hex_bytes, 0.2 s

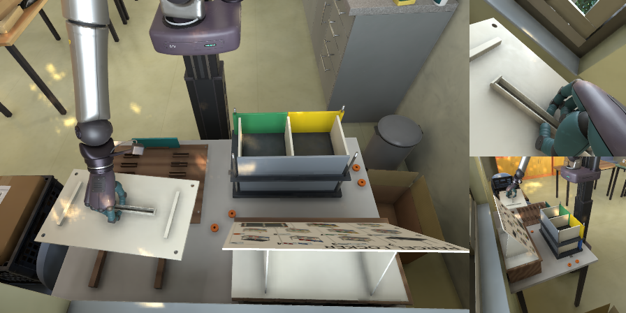R -357 684 313, -1 100 0, -4 0 -100, 6, tips 19 32 107, 18 60 109, 6 45 62, -10 43 56, -22 42 51. Base. Camera 917, -5 82 57, 100 6 0

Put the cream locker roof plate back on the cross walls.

8F167171B800800800FFF800800800800800800800800800800800800800800800800800800
